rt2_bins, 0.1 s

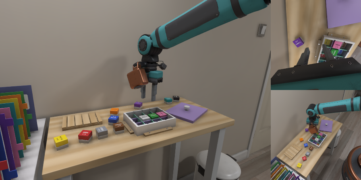R 745 86 80, 0 0 -100, -96 -27 0, 45. Camera 234 505 294, 80 -54 -27, -56 -83 1

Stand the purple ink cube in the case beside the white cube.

0 140 128 124 128 128 136 151
